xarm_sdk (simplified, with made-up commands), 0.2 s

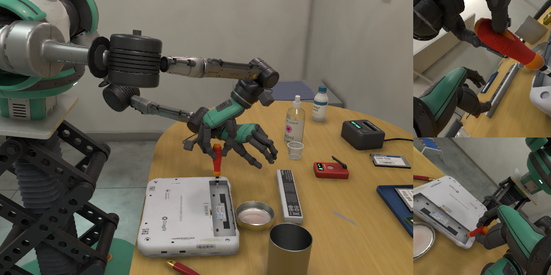R 490 -162 124, -2 0 -100, -99 -12 2, 14, tips 15 32 124, 24 58 124, 6 63 125, -10 43 56, -22 42 51. L 618 -116 70, 68 -27 -69, -45 59 -67, 44, tips 15 -17 124, 23 -76 125, 6 -76 125, -10 -40 66, -22 -39 59. Camera 439 -1012 574, 2 90 -43, 100 -3 0
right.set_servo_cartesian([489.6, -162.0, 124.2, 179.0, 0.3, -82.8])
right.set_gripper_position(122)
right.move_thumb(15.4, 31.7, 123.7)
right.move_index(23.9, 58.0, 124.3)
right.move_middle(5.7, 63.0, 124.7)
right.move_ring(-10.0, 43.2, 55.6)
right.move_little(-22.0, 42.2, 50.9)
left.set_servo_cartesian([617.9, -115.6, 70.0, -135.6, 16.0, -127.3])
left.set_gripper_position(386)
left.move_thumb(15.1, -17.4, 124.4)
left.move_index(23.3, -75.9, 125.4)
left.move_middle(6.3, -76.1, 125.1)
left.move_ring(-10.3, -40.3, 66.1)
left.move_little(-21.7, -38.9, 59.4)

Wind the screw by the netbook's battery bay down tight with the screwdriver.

right.set_servo_cartesian([489.3, -162.1, 121.8, 179.2, 0.0, -89.1])
right.set_gripper_position(4)
right.move_thumb(15.4, 57.1, 114.2)
right.move_index(22.9, 52.8, 122.6)
right.move_middle(5.1, 45.6, 116.0)
right.move_ring(-10.1, 43.4, 55.4)
right.move_little(-21.6, 42.2, 51.0)
left.set_servo_cartesian([618.0, -115.8, 70.0, -135.6, 16.0, -127.3])
left.set_gripper_position(389)
left.move_thumb(15.4, -17.0, 124.3)
left.move_index(23.3, -75.6, 125.3)
left.move_little(-21.5, -38.9, 59.5)
